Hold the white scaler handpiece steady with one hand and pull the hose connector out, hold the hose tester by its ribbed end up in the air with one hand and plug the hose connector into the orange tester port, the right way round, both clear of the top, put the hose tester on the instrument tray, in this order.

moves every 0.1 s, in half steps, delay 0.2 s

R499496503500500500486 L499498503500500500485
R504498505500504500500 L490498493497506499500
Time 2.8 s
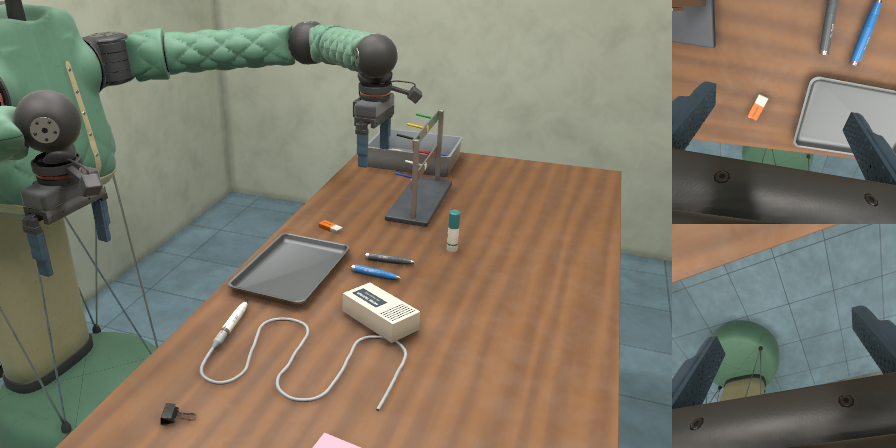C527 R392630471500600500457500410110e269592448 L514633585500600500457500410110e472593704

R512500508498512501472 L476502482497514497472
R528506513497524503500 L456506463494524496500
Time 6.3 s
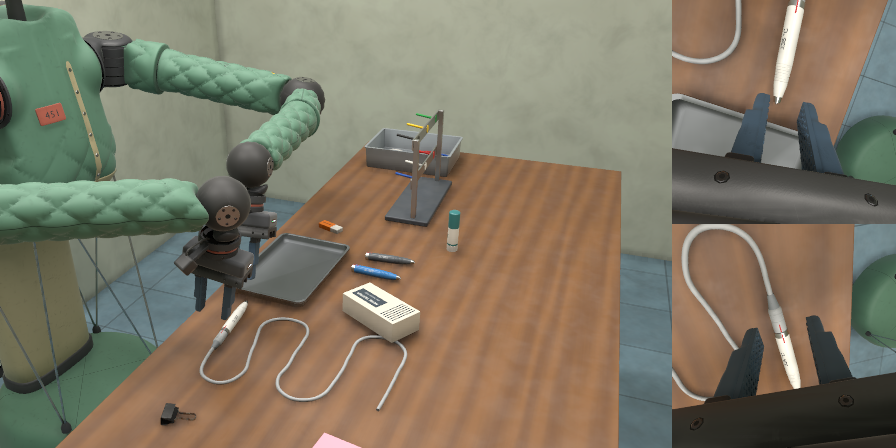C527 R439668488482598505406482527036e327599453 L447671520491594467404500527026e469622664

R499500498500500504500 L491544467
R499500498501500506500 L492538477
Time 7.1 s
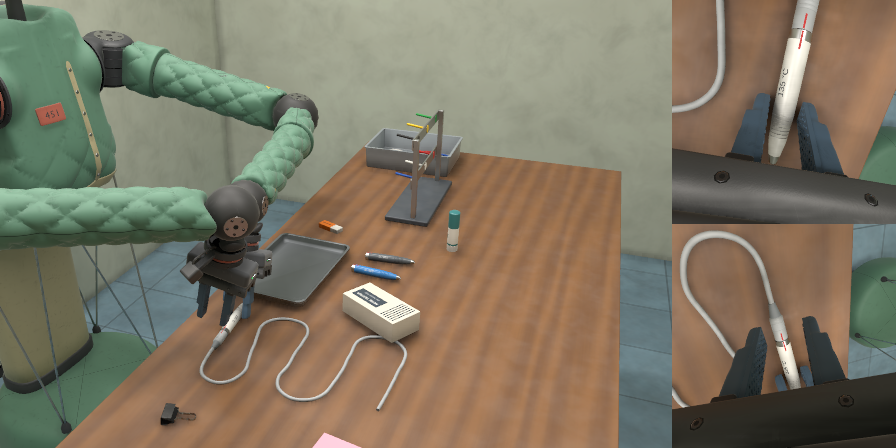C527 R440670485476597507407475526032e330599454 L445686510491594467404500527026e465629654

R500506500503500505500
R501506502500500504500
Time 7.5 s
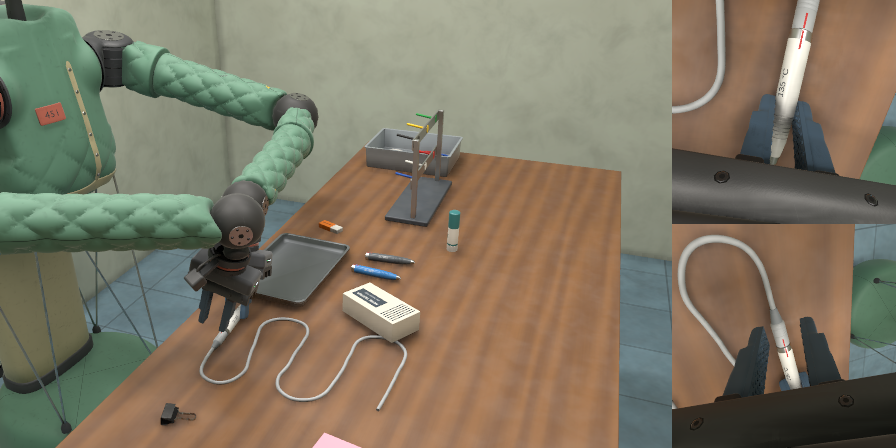C527 R440673485472596508408471526028e332600455 L445686510491594467404500527017e465629654

R502506508502500504500
R502506508500500504500 L498494501
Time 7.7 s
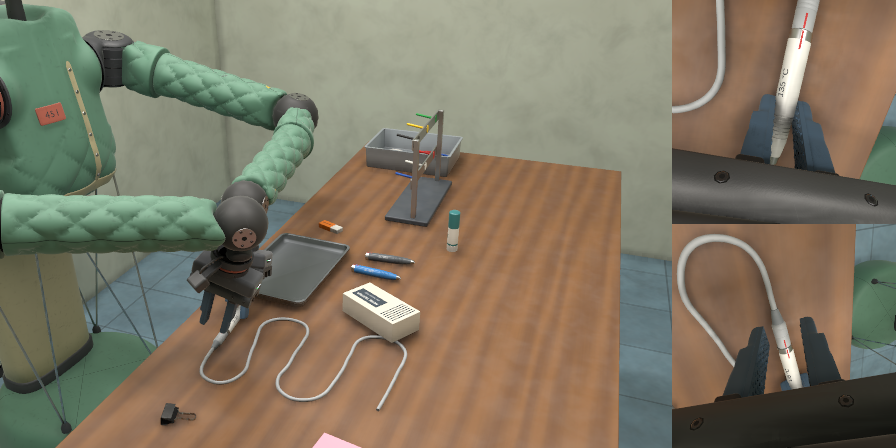C527 R440673485470595508408469526028e333601455 L445686510491594467404500527017e465629654

R502506510500500504500 L499490503
R501504513e527502510 L499486503498500496500
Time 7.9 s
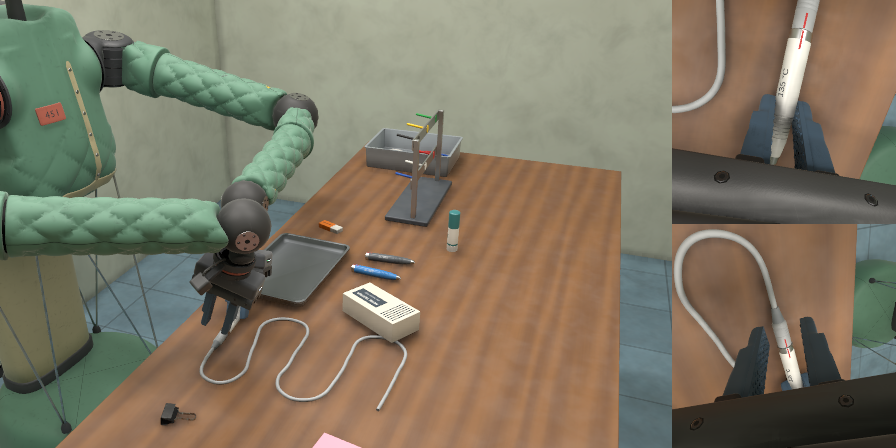C527 R440675485469595509409467525028e334601456 L445686510491594467404500527017e465629654

R500504515e525504511 L499486503497500488500
R503502516 L499486503493500479500
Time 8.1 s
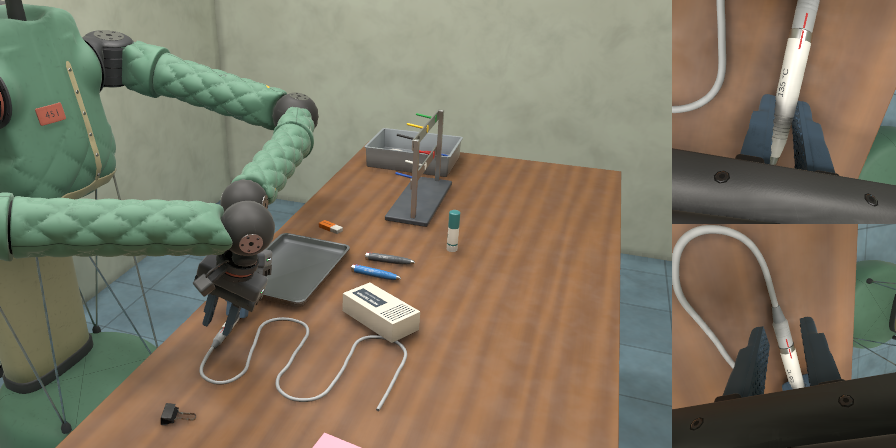C527 R441676486467594509409466525028e335602456 L445685510491594467404500527017e465629654

R503502516 L499486503492500473500
R500502515 L499490503492500468500
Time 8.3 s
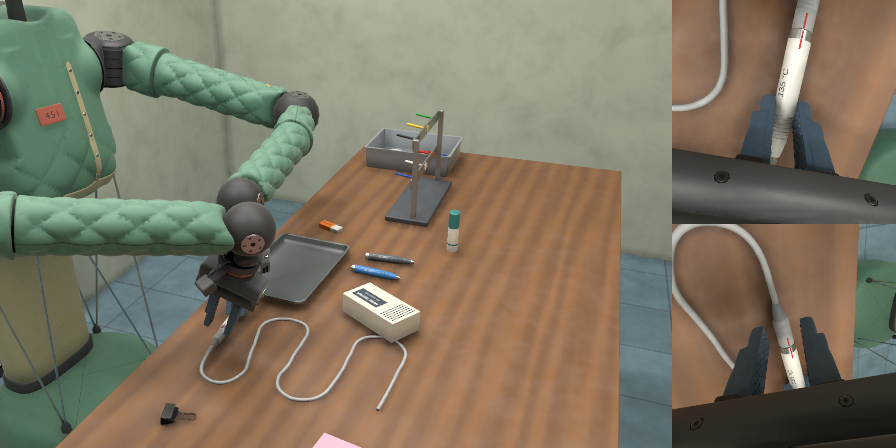C527 R441676488467594509409466525028e336601456 L445684510496594466404506527017e465628654

R501500513 L500490500490500469500
R501500511 L498492501493500475500
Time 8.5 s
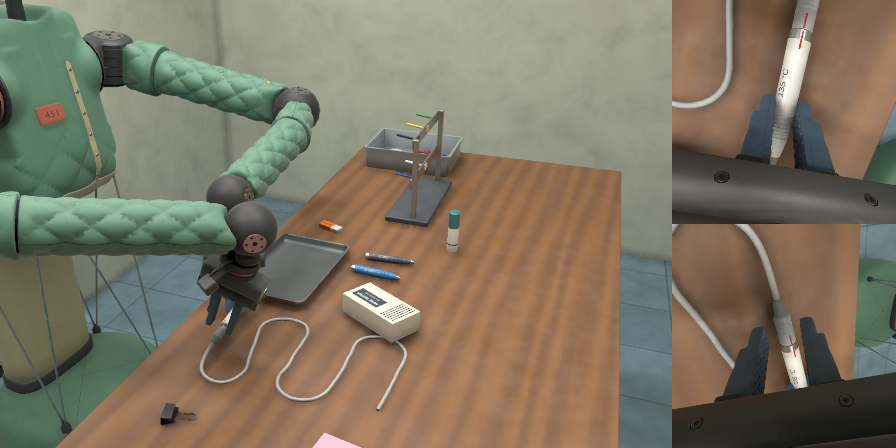C527 R441677489467594509409466525028e337601457 L445683510506593463405517526017e465625654

R500498509 L499492503494500483500
hold
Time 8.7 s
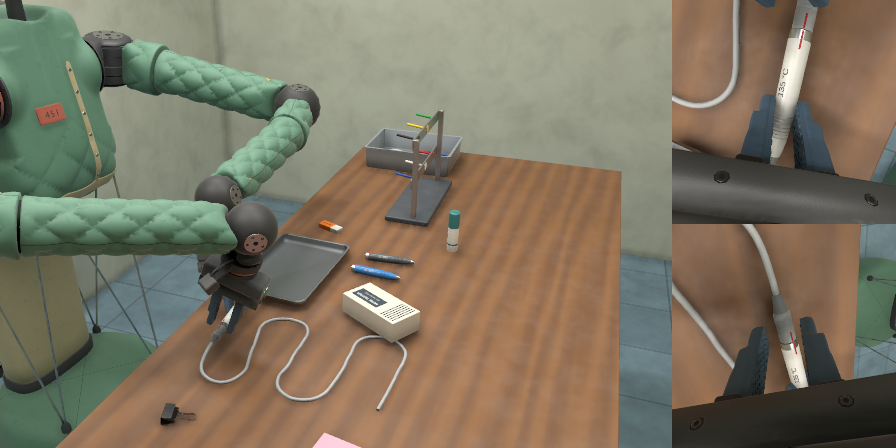C527 R442677490467594509409466525028e338602457 L445683510517590460408529525017e466623654

hold
hold
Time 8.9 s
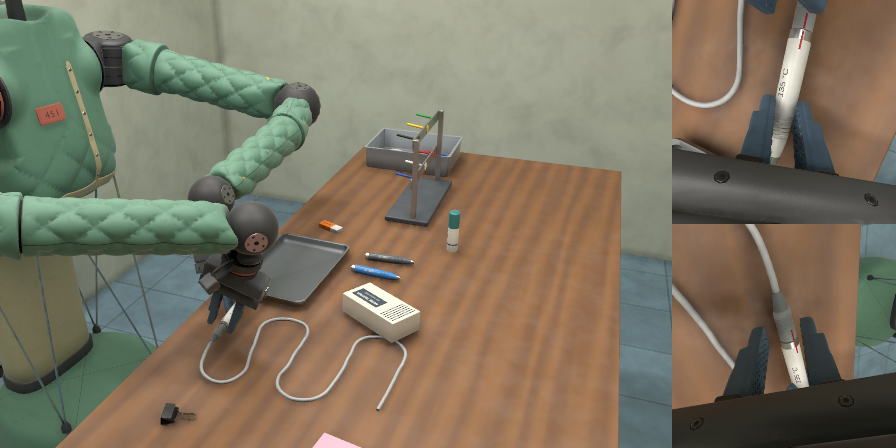C527 R442677491467594509409466525028e338602457 L445682510522588458409534525017e466622654

R497502503500500500497
R495508504500500500496
R493516503
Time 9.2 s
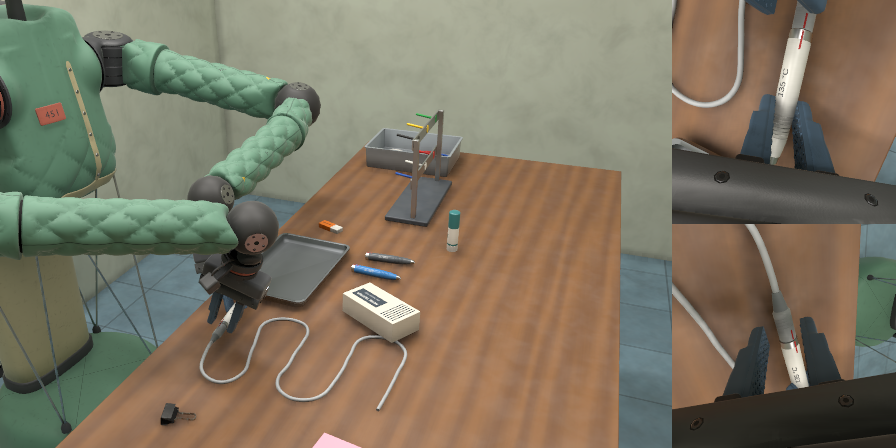C527 R442677491467594509409466525028e338602457 L446682510521588458409534525017e466623654

R491518504
R491514504
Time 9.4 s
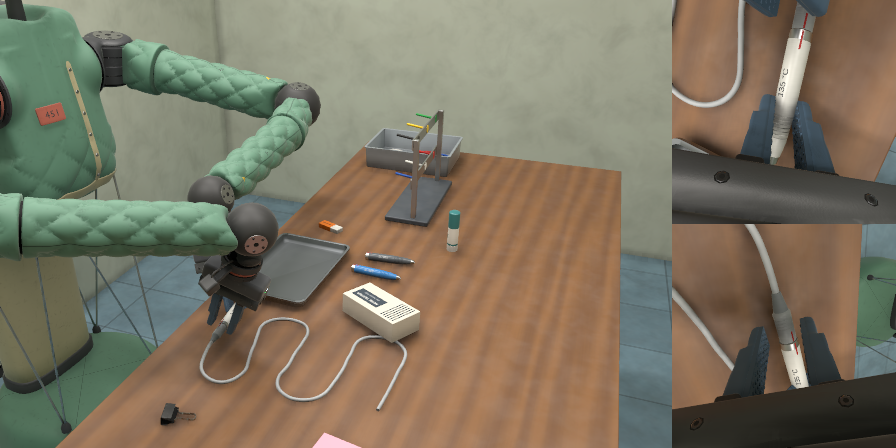C527 R441679491467594509409466525024e338602457 L445682510521588458409534525017e466623654

R493508503
R497504503
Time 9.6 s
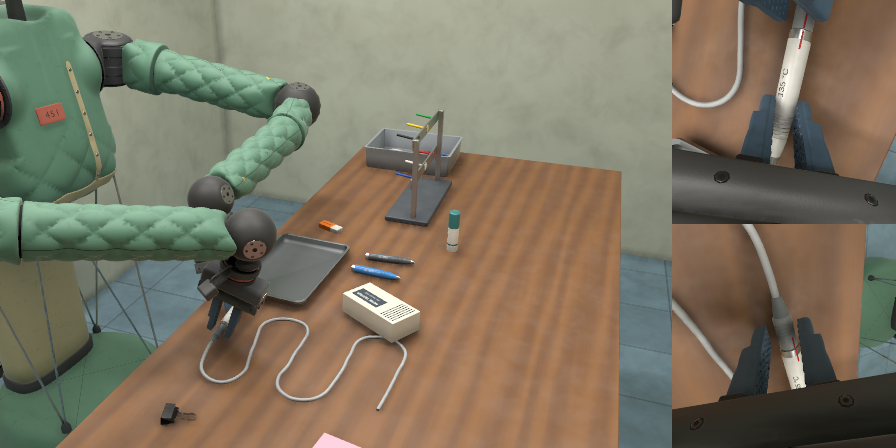C527 R440681491467594509409466525024e337604457 L445682510521588458409534525017e466623654

hold
R499496503
